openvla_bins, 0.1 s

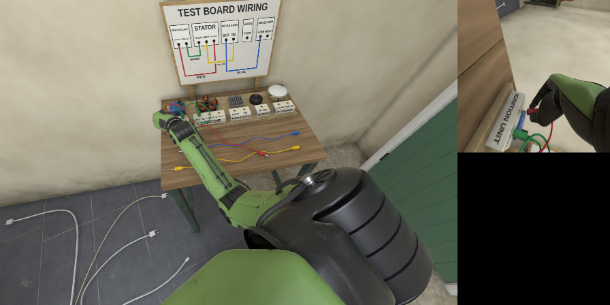R -247 -150 778, 3 -49 87, -100 -6 0, 0, tips 8 35 124, 17 55 126, 7 45 63, -11 43 56. Base. Camera 613, 0 -59 -81

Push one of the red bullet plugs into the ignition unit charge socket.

128 127 128 128 128 128 1 128 128 128 128 129 129 128 128 128 128 128 128 128 128 128
